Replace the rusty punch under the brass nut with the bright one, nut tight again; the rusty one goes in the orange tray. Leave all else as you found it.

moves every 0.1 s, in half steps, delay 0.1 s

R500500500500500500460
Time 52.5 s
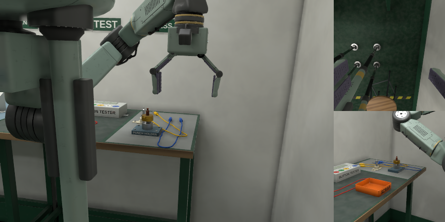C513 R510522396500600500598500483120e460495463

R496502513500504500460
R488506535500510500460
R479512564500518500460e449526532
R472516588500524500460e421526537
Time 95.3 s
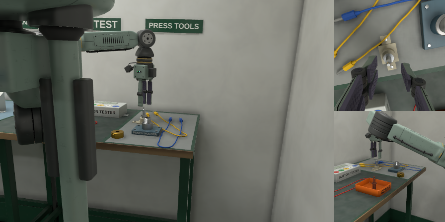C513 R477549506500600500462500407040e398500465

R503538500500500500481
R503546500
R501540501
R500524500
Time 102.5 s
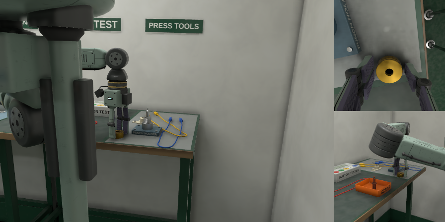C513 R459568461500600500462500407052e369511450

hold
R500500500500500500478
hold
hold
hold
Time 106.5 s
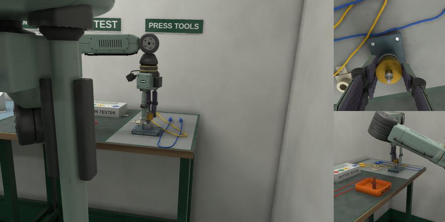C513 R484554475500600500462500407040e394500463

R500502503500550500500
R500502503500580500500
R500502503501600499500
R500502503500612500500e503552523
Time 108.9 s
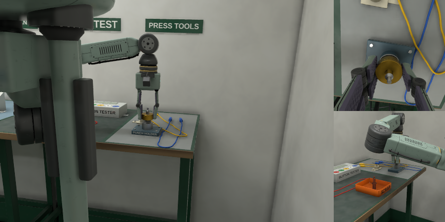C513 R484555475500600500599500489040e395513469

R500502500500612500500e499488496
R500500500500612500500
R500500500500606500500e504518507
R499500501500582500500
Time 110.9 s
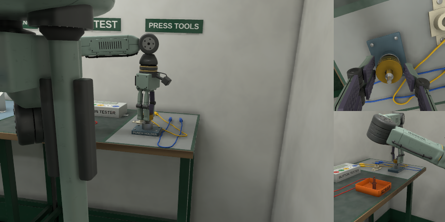C513 R484555475500600500524500597048e394503465

R500500500500386500500e500496497
R500500500500384500500e500500500
R500500500500384500500e500500500
R500500500500384500500e500506503
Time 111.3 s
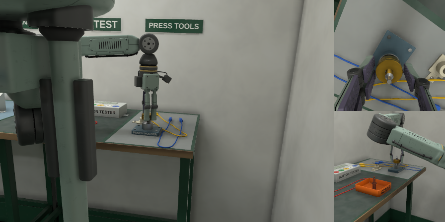C513 R483555475500600500454500589048e394503465

R500500500500382500500e501496499
R500500500500384500500e500498500
R500500500500384500500e500504503
R500502500500384500500e500502500
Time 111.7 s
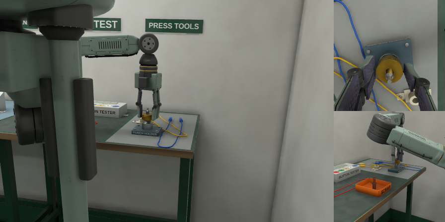C513 R484555475500600500401500515048e394504465

R500500500500382500500e501500499
R500500500500384500500e500494497
R500500500500392500500e501508504
R500500500500430500500e501514507
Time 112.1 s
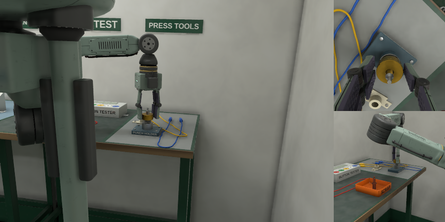C513 R484555475500600500417500445048e394503465

R500500500500474500500
hold
hold
R500500500500512500482
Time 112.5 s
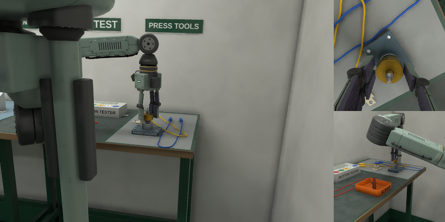C513 R484555475500600500430500429048e394505465

R500500500500530500500
R500500500500564500500
R500500500500594500500
R501500501500610500500
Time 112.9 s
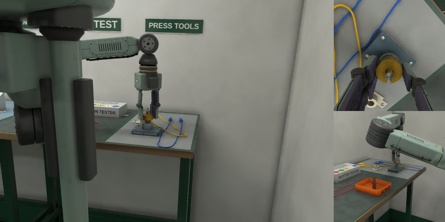C513 R483555475500600500407500463041e395509467

R501500499500616500500e506518508
R501500499500616500500e503506503
R500500500500616500500e499496499
R500500500500614500500e500500500
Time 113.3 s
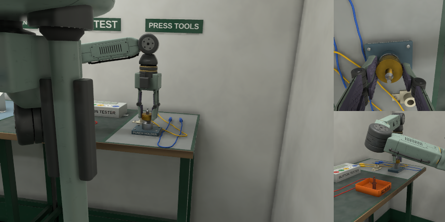C513 R484555475500600500406500535040e395512469

R500500500500614500500e499496499
R500500500500616500500e501502501
R500500500500616500500e499496499
R500500500500614500500e500502500
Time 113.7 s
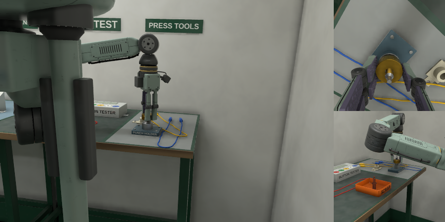C513 R484555475500600500471500596040e395512469

R500500500500614500500e499498499
R499500501500618500500e500502500
R499500501500616500500e497494497
R499500501500616500500
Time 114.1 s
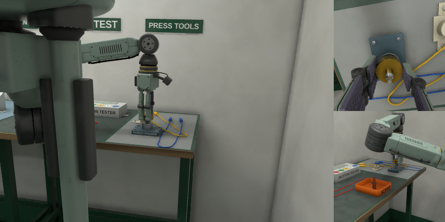C513 R484555475500600500543500591040e395512469

R499500501500614500500e500500500
R499500501500616500500e501504501
R499500501500614500500e500492497
R500500503500616500500e501502501
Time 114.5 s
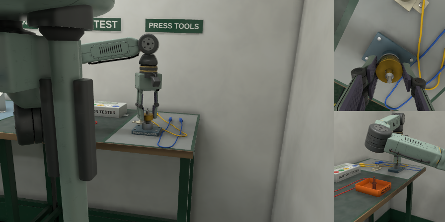C513 R484555475500600500595500530040e395512469

R500500503500614500500e499494499
R500500503501614499500e501504501
R500500503501616499500e497494497
R500500503501614499500e501506501
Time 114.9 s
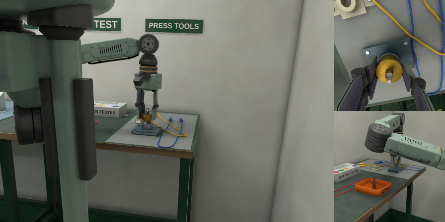C513 R483555475500600500587500451040e395512469

R501500501501610499500
R501500501500584500500
R501500501500554500510
R501500501501508499508
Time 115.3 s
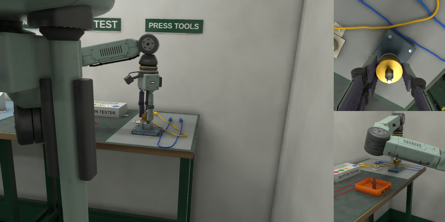C513 R483555475500600500534500406042e396516470

R501500501501468499500
R500500500500426500500e493466487
R500500500500400500500
R500500500500386500500
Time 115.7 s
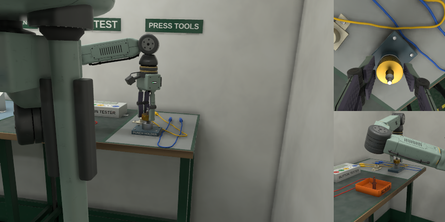C513 R484555475500600500563500422048e396514469

R500500500499384499500
R500500500499382499500
R500500500500382500500e499480490
R500500500500386500500e499492496
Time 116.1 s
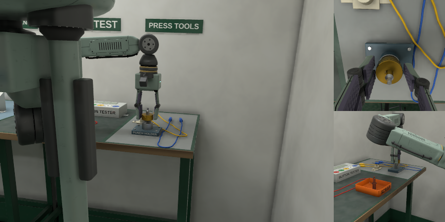C513 R483555475500600500600500495048e394504465

R500500500500384500500e501502501
R500500500500382500500e497494497
R500500500500386500500e499498499
R500500500500386500500e499504501
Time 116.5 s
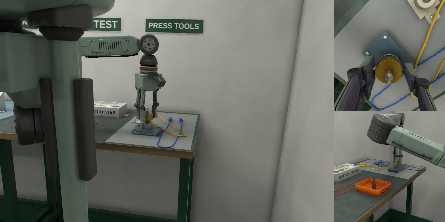C513 R484555475500600500571500570048e394503465

R500500500500384500500e500502500
R500500500500382500500e500500500
R500500500500384500500e499496499
R500500500500386500500e500506503
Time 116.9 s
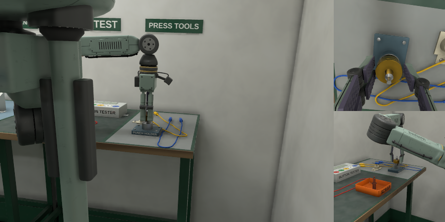C513 R484555475500600500496500600048e394503465

R500500500500384500500e500496497
R500500500500384500500e500502500
R500498500500384500500e500498500
R500500500500382500500e500506503
